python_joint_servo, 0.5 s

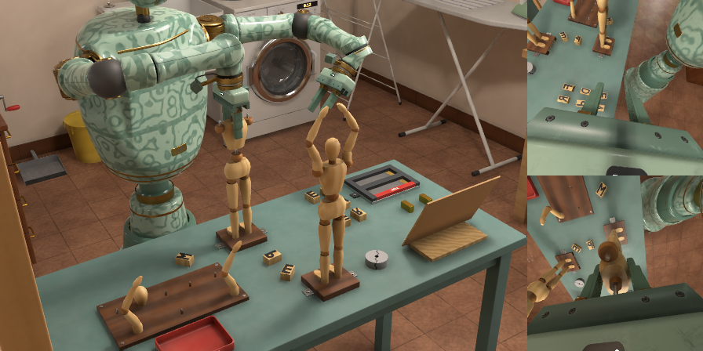R joints 113 22 -94 95 -109 110 -35, 456 -62 336, 0 1 -100, -95 30 0, 42. L joints 92 65 -88 89 162 -97 124, 456 281 276, -15 -69 -71, -97 25 -3, 41. Torso joints 363. Base. Camera 1588 -1140 1049, -61 63 -48, 74 67 -4
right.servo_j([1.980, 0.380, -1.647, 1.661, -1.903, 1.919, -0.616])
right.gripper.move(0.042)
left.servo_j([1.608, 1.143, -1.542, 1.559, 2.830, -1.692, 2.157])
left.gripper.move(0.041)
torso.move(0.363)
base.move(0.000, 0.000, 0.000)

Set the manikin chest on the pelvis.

right.servo_j([1.941, 0.385, -1.658, 1.682, -1.923, 1.882, -0.585])
right.gripper.move(0.027)
